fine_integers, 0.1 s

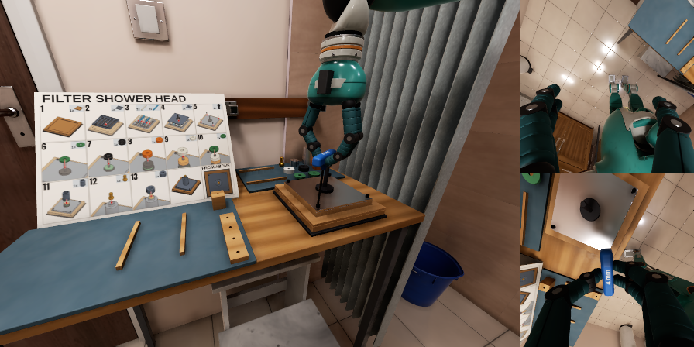R 276 -403 156, 1 2 -100, -100 9 -1, 10, tips 0 -13 145, 12 14 146, -12 14 146. L 341 184 389, 0 0 -100, 0 -100 0, 126, tips 0 75 145, 12 -74 147, -12 -74 147. Base. Head -52 22. Camera 165 -72 252, 58 -73 -37, -78 -62 0
27623,-40298,15613,-20982,23067,170,1002,0,-1328,14469,1152,1368,14622,-1151,1400,14606,34150,18424,38882,31412,-6,-64,12610,0,7514,14544,1151,-7404,14656,-1151,-7404,14655,0,0,0,-9002,3828

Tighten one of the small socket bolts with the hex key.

27718,-40360,15413,-17248,26057,254,0,0,558,13542,1152,-223,13954,-1151,-294,13902,34152,18387,38896,31414,-6,-65,12610,0,7514,14544,1152,-7404,14656,-1151,-7404,14655,5,-5,-2,-8995,3827
